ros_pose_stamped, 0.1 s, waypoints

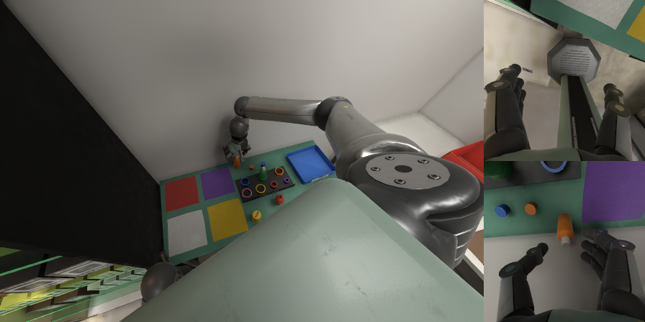R 562 -315 115, 19 -5 -98, 27 96 0, 54, tips 0 -36 145, 23 35 146, 0 35 147, -23 35 146. L 211 105 102, 0 0 -100, 0 -100 0, 126, tips 0 76 145, 23 -74 147, 0 -74 147, -23 -74 147. Base. Camera 108 -47 806, 48 -32 -82, -55 -83 0
right_pose: {position: {x: 0.5622, y: -0.3148, z: 0.1148}, orientation: {x: 0.135, y: 0.986, z: -0.011, w: 0.097}}
right_gripper: {position: 0.0536}
right_thumb: {thumb_x: 0.0000, thumb_y: -0.0361, thumb_z: 0.1450}
right_index: {index_x: 0.0230, index_y: 0.0346, index_z: 0.1464}
right_middle: {middle_x: 0.0000, middle_y: 0.0352, middle_z: 0.1468}
right_ring: {ring_x: -0.0230, ring_y: 0.0346, ring_z: 0.1464}
left_pose: {position: {x: 0.2113, y: 0.1054, z: 0.1020}, orientation: {x: -1.000, y: 0.000, z: 0.000, w: 0.001}}
left_gripper: {position: 0.1261}
left_thumb: {thumb_x: 0.0000, thumb_y: 0.0757, thumb_z: 0.1449}
left_index: {index_x: 0.0230, index_y: -0.0741, index_z: 0.1465}
left_middle: {middle_x: 0.0000, middle_y: -0.0741, middle_z: 0.1465}
left_ring: {ring_x: -0.0230, ring_y: -0.0741, ring_z: 0.1465}
base: {forward: 0.0000, left: 0.0000, turn_left: 0.000}

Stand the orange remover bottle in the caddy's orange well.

right_pose: {position: {x: 0.5633, y: -0.3147, z: 0.0963}, orientation: {x: 0.135, y: 0.986, z: -0.011, w: 0.098}}
right_gripper: {position: 0.0537}
right_thumb: {thumb_x: 0.0000, thumb_y: -0.0362, thumb_z: 0.1450}
right_index: {index_x: 0.0230, index_y: 0.0338, index_z: 0.1463}
right_middle: {middle_x: 0.0000, middle_y: 0.0347, middle_z: 0.1468}
right_ring: {ring_x: -0.0230, ring_y: 0.0338, ring_z: 0.1463}
left_pose: {position: {x: 0.2107, y: 0.1055, z: 0.1016}, orientation: {x: -1.000, y: 0.000, z: 0.000, w: 0.001}}
base: {forward: -0.0001, left: 0.0004, turn_left: 0.000}
